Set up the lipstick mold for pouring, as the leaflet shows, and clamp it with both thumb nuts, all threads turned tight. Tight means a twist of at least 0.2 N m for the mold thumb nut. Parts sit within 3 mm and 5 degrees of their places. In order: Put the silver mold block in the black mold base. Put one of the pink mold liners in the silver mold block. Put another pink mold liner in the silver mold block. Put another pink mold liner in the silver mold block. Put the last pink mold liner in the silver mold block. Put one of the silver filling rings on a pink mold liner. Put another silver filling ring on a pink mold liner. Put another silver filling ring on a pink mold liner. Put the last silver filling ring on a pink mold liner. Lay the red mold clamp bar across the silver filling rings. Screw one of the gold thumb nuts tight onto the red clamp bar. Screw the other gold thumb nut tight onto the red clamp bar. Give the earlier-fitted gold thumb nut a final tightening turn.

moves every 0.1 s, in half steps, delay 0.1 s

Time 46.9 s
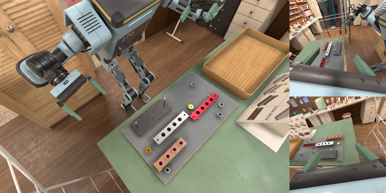C558 R451615310573548451441508420110e360639367 L545593399444537426437540567110e587638479

hold
B501499495
B504496482
B508493465
B512490450
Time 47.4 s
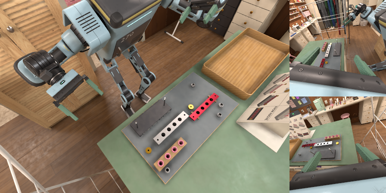C558 R446615310571548448438507422110e358639368 L543593394442537427439540569110e588638475

B515487440
B516486435
B515486434
B514487440
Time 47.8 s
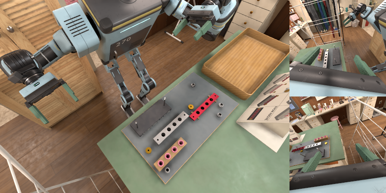C558 R416615305559548435423508436110e341639382 L529593368428537441455539580110e589638436

B511489451
B508493466
B504497482
hold
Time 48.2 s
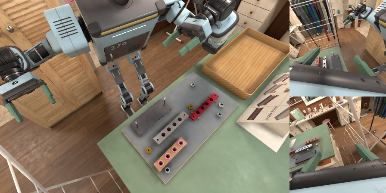C558 R400615305551548429417508445110e335639390 L519593356422537449464539584110e587638418

hold
hold
hold
hold
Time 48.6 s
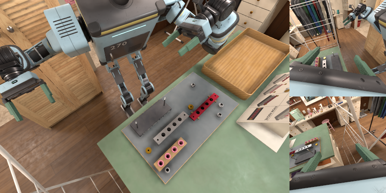C558 R400615306551548429417508445110e334639390 L519593356422537449464540584110e587638417

hold
L497500497504500500500
L491502490510500497500e505480491
L487504484515500495500e510468489
L485506482517498494500e510456485
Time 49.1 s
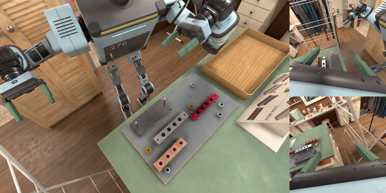C558 R400615306551548429417508445110e334639390 L518593355422539451464537586110e587636416

L485510477522496491500e511448483
L486512474528494489500e511436481
L490514471528490487500e511430483
L497516469528486487500e510426489
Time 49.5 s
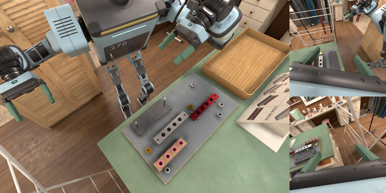C558 R400615306551548429417507445110e334639390 L515595350427552457464524590110e589625412

L506518466529480485500e509422493
L516516468529476485500e505424493
L522514470526474486500e504426500
L529512472522474487500e504430506
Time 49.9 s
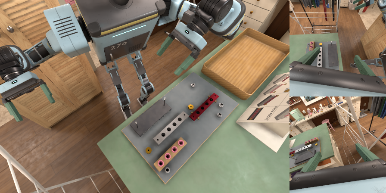C558 R400615306551548429417507445110e334639390 L515599343439569461454509588110e591608410

L533510474519474488500e500440504
L534506478517476489500e500446506
L527504484512480492500e500460506
L521500491507486494500e502474507
